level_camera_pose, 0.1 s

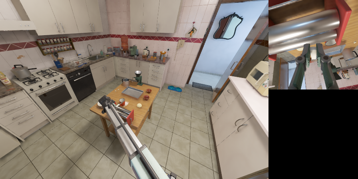R -203 697 664, 20 85 49, -78 -16 60, 13. Base. Camera 913, 0 58 82, 100 0 0
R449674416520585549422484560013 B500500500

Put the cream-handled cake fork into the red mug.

R444670426511587548438469572000
